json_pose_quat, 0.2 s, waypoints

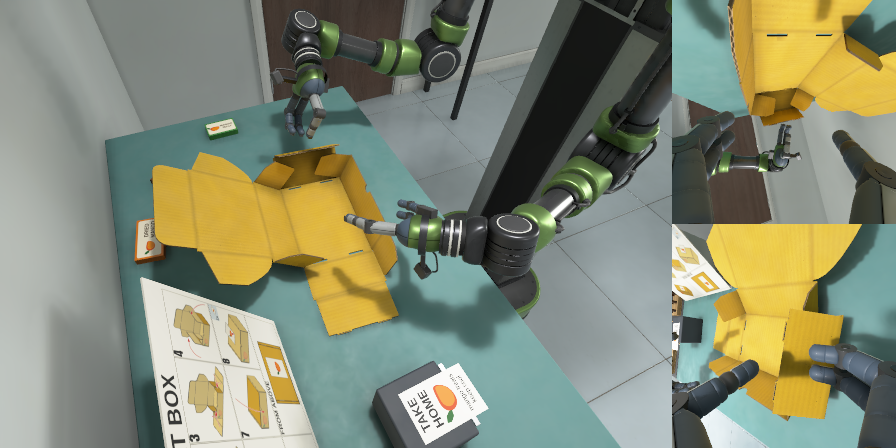R 542 -144 142, 36 51 -78, 16 -86 -49, 48, tips 0 -33 130, 12 32 130, -12 32 131. L 492 126 145, 22 -86 -46, 95 8 31, 108, tips 0 63 146, 12 -61 147, -12 -62 147. Base. Camera 771 521 714, -27 -56 -78, -91 41 2
{"right": {"position": [0.542, -0.144, 0.142], "rotation": [0.263, -0.944, -0.027, -0.198], "gripper": 0.048, "thumb": [0.000, -0.033, 0.130], "index": [0.012, 0.032, 0.130], "middle": [-0.012, 0.032, 0.131]}, "left": {"position": [0.492, 0.126, 0.145], "rotation": [0.462, 0.635, 0.571, -0.242], "gripper": 0.108, "thumb": [0.000, 0.063, 0.146], "index": [0.012, -0.061, 0.147], "middle": [-0.012, -0.062, 0.147]}, "base": [0.000, 0.000, 0.000]}

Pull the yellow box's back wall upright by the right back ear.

{"right": {"position": [0.540, -0.136, 0.132], "rotation": [0.115, -0.973, 0.025, -0.197]}, "left": {"position": [0.508, 0.106, 0.149], "rotation": [0.383, 0.804, 0.430, -0.147], "gripper": 0.088, "thumb": [0.000, 0.055, 0.147], "index": [0.012, -0.054, 0.147], "middle": [-0.012, -0.055, 0.147]}}
